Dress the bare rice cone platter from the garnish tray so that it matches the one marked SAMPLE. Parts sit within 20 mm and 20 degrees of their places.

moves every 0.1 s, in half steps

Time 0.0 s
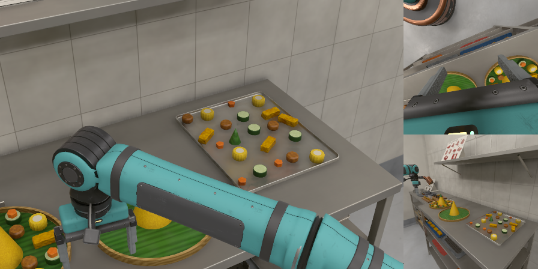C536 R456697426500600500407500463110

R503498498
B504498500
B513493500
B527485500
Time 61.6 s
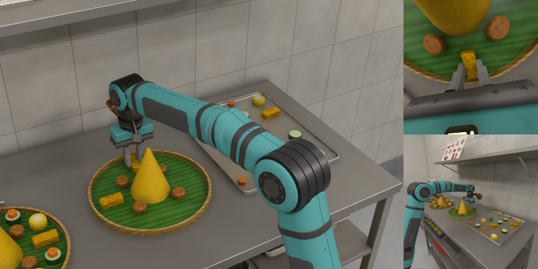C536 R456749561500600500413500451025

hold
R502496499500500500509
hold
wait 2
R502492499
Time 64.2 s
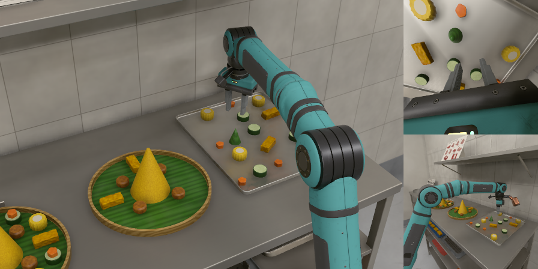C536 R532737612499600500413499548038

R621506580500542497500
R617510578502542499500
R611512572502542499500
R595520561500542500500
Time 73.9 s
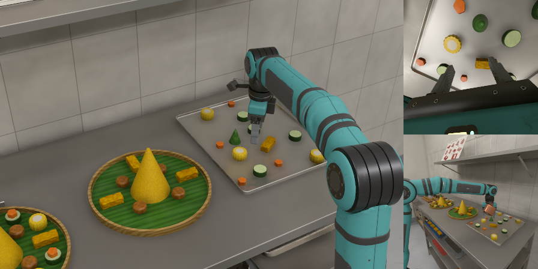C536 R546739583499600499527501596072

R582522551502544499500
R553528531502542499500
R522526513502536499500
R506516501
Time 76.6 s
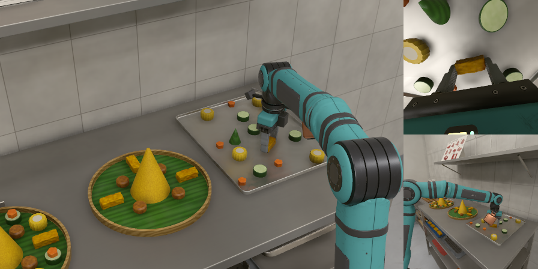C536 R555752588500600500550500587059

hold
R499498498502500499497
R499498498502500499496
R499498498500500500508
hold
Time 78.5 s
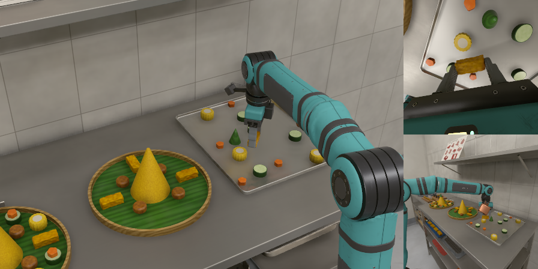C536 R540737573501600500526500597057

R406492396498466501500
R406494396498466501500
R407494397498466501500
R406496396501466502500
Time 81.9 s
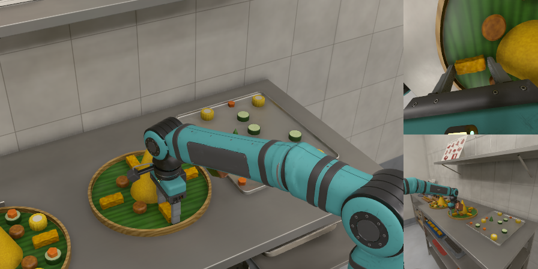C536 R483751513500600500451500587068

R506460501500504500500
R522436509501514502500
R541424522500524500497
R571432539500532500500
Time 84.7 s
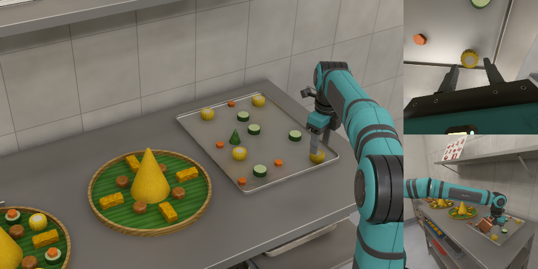C536 R589743573500600500569500573053

hold
hold
R499498498
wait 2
R496498498
hold
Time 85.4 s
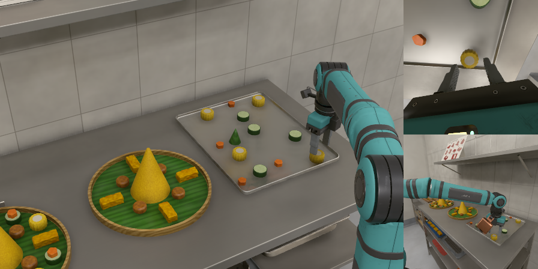C536 R589744573500600500569500573053

hold
hold
hold
R498510497
R499526496
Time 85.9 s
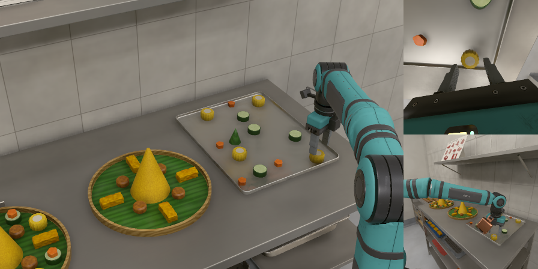C536 R589744573500600500569500573053

R499538496
R500538497500500500497
R499530498
R499520498500500500497
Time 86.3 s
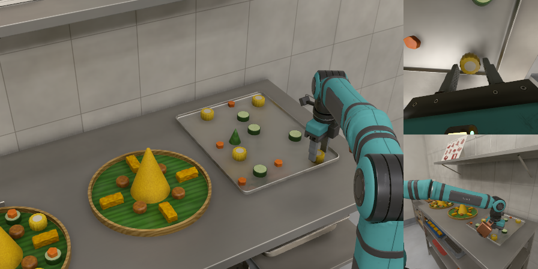C536 R589751573500600500569500573050

hold
hold
hold
R500498497502500499497
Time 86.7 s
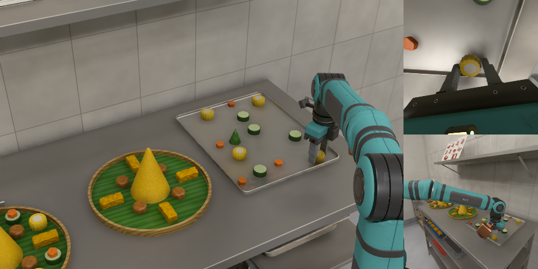C536 R589752573500600500569500573047

R499498498502500499496
R499498498500500500497
hold
R499498498500500500497
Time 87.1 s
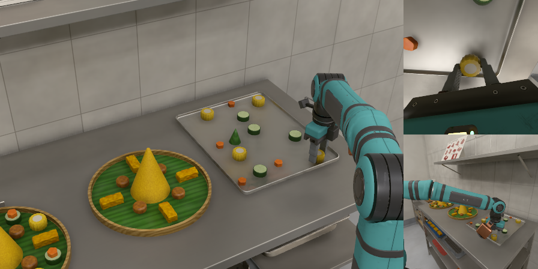C536 R589752573500600500569500573041

R500496497
hold
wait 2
R499498498500500500497
R499498498500500500496
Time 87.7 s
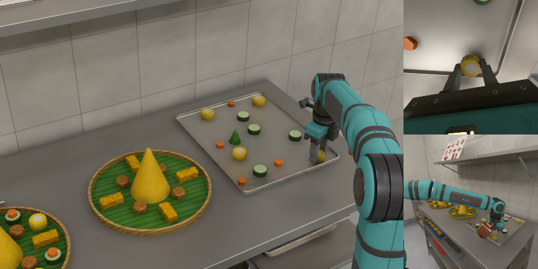C536 R589752573500600500569500573038

R499498498500500500508
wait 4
R498478497
R496458495
R482432486500498500500
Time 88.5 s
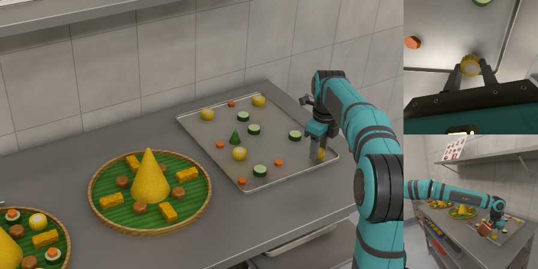C536 R588748573500600500569500573039

R462422476500494500500
R432430458500492500500
R406446443500492500500
R387466432500492500500
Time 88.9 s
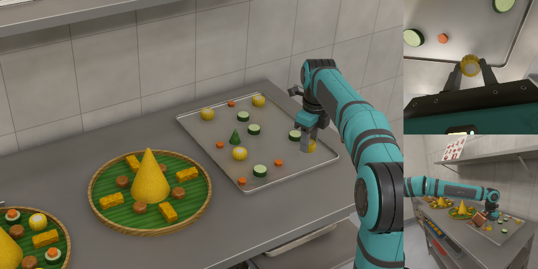C536 R577738567500600500566500575039

R379480428500492500500
R378488426500490500500
R377494424498490501500
R377494424500490503500
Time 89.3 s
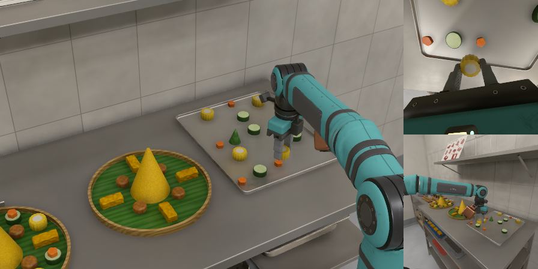C536 R557736555501600500562499579039

R377496424500492503500
R380496425501492502500
R378498426500490500500
R378498426498490501500
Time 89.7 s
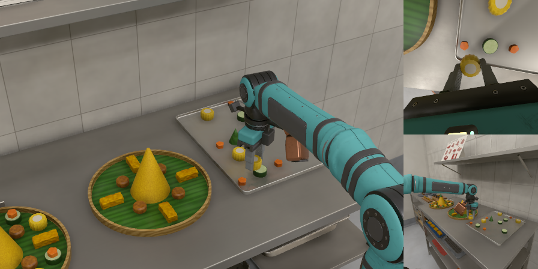C536 R536736543501600501558499582039

R378498426498490501500
R378500426500492503500
R378502426500492503500
R378508426498490501500
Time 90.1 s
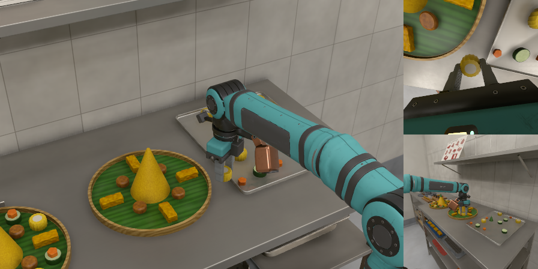C536 R516736531501600501554499584039

R382516428498490501500
R395532436498490501500
R415548449500492503500
R445560466500494503500
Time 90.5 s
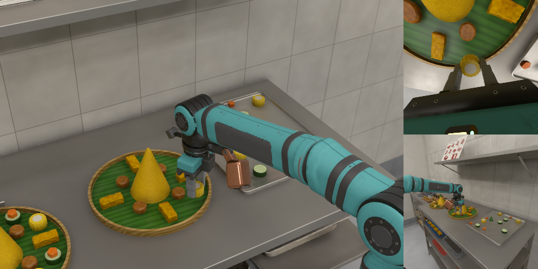C536 R499742521501600500549499587039

R471564481
R490552493500498500500
R498536497500498500500
R500518497
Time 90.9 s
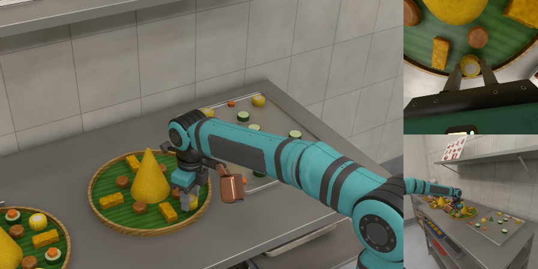C536 R496750520500600500548500588039

hold
hold
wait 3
R503498500
R506498501
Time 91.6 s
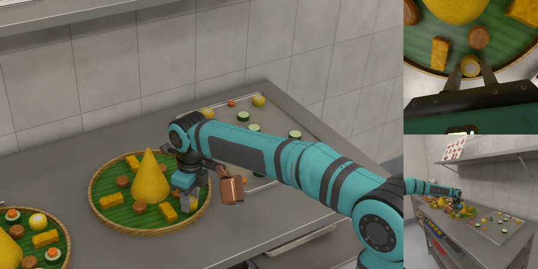C536 R496751520500600500548500588039

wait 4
R502496499500500500511
hold
hold
R502498499
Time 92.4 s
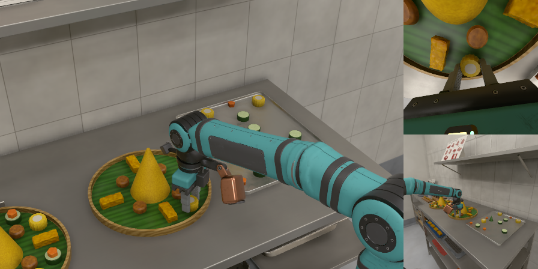C536 R497751520500600500548500588039

hold
hold
hold
hold
R502486499
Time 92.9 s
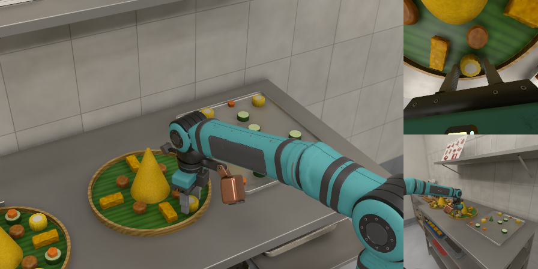C536 R497751520500600500548500588050

R502468499
R508444507500494500500
R517424523500488500500
R534424549500482500504
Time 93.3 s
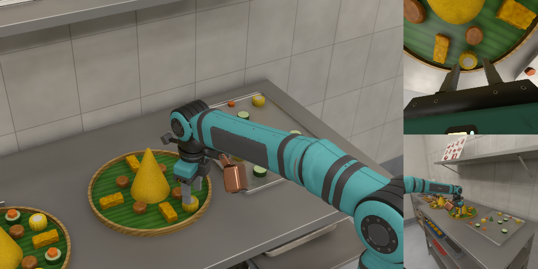C536 R498742522500600500544500590050

R553442582500480500500
R570468608500480500500
R578488622500480500500
R582496624500480500500
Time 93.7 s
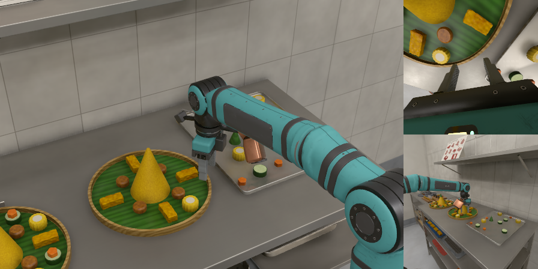C536 R509736539500600499533501594054

R582502624502480499500
R583504625502480499500
R583506625503480500500
R579510621502478499500
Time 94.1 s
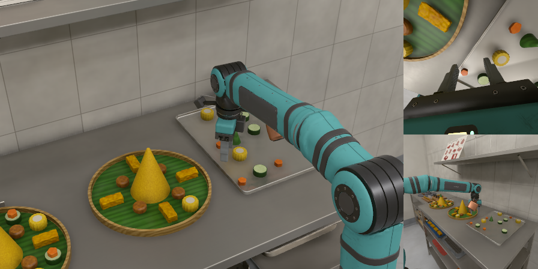C536 R523737560500600499522501598054

R574516614502478499500
R559524590502478499500
R538532559502480499500
R519530526503484500500
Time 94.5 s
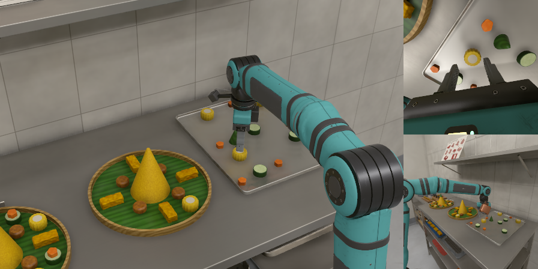C536 R532742575500600499509501600054

hold
hold
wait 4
R499498498
hold
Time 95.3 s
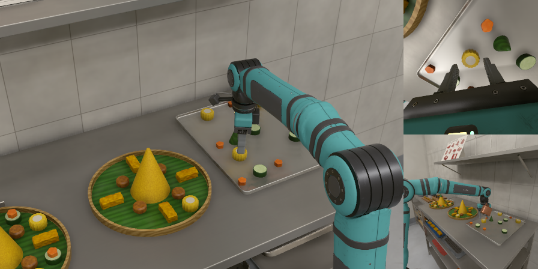C536 R532744575500600500507500600054

hold
R499512498
R499526498
R499538498
R502540499500500500497
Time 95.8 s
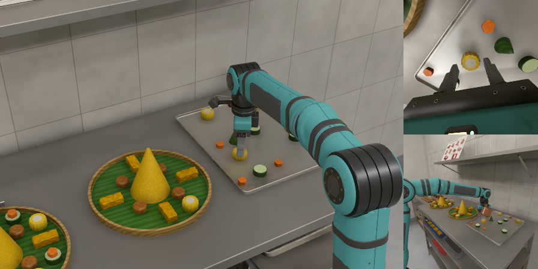C536 R532747575500600500507500600054

R500532497
R502520499
R500508497500500500497
hold
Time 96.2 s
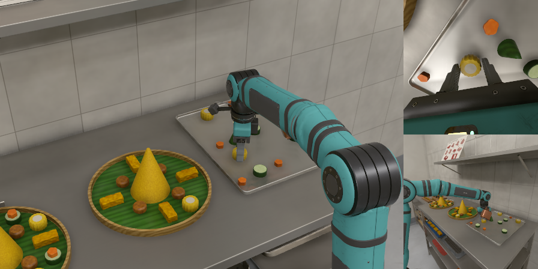C536 R532752575500600500507500600048

hold
R502498499500500500497
hold
R502498499500500500497
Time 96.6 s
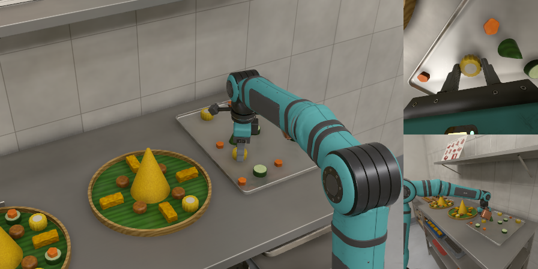C536 R532752575500600500507500600045

hold
R500496497500500500497
hold
hold
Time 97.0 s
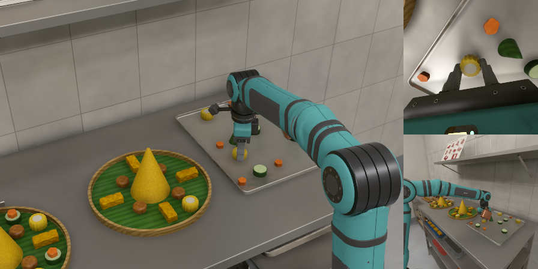C536 R532752575500600500507500600039

R499498498500500500497
hold
hold
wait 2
R502476499500498500500
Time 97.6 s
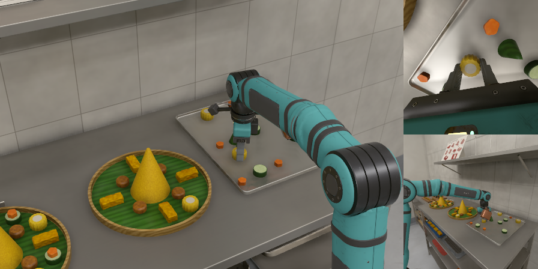C536 R532752575500600500507500600038

R499454498500494500500
R485426493500480500500
R464414489500466500500
R429426481500456500500
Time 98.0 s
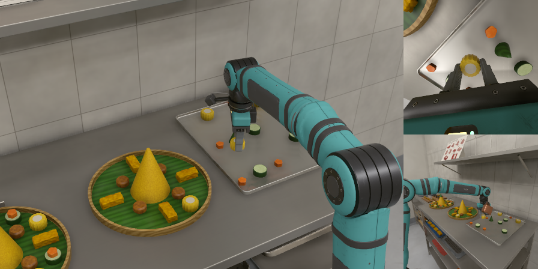C536 R529741574500600500494500600038

R394448471500452500500
R371472466500450500500
R360486462500450500500
R357494461501450502500
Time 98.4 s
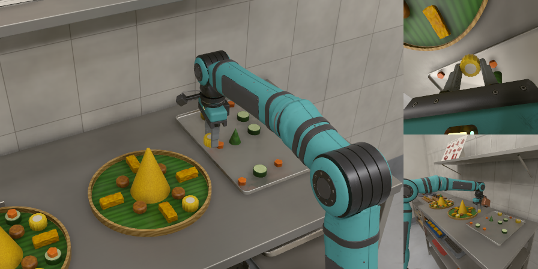C536 R508736569501600500466500594038

R361506463501452502500
R382526468501452502500
R407548475498454501500
R445564483498462501500
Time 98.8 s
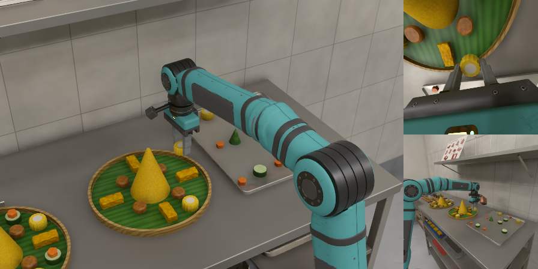C536 R490739565501600500444500583038

R471568491500472503500
R492556496501484502500
R500536497
R502520499
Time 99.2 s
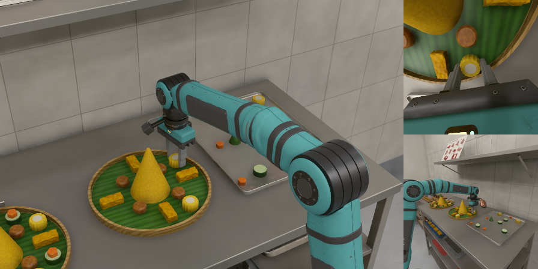C536 R486750564500600500434500575038

hold
R502500499
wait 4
R504496499
hold
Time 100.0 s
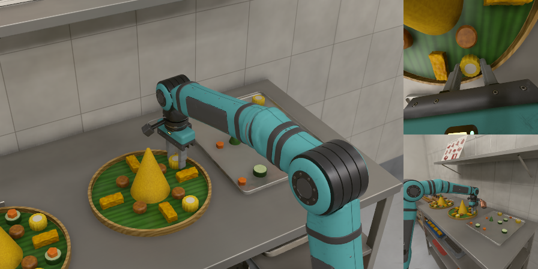C536 R486751564500600500434500575038

hold
hold
hold
R502498499500500500512
hold
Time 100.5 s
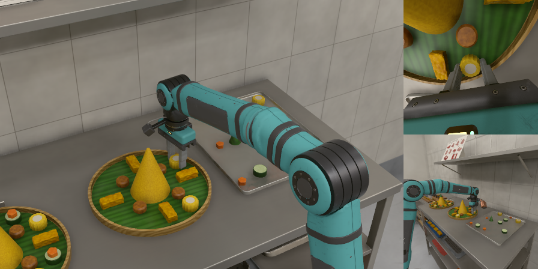C536 R486751564500600500434500575042

hold
hold
R502488499
R503470500
R508448507
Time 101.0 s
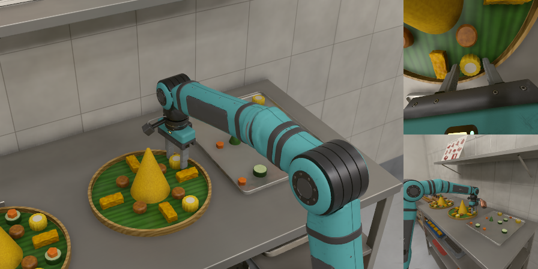C536 R486750564500600500434500575050

R519428519
R536426543500502500504
R557440570
R575462594500504500500
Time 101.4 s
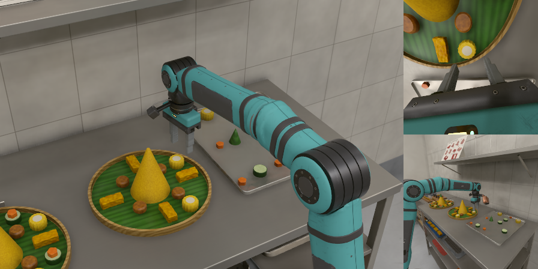C536 R491738570500600500435500576054

R583480605
R585490609500504500500
R587494607
R585498609
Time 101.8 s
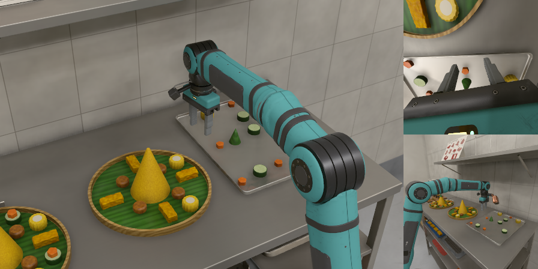C536 R505736588500600500436500577054

R587500607500502500500
R585502609
R585502609500504500500
R585502609
